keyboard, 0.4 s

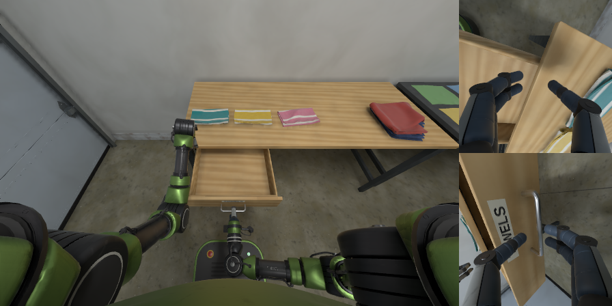R 19 814 205, -1 68 74, -1 74 -68, 28, tips 0 -23 145, 12 22 146, -12 22 146. L -200 658 551, 0 99 17, -25 -16 95, 40, tips 0 29 145, 12 -28 146, -12 -28 147. Base. Head 0 54. Camera 1534, 0 81 58, 100 0 0

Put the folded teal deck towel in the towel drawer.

R> r34 s3 k8 j1 z22 thumb 0 -11 0 index 0 11 0 middle 0 11 0 L> a12 f3 w16 z10 thumb 0 5 0 index 0 -4 -1 middle 0 -5 0
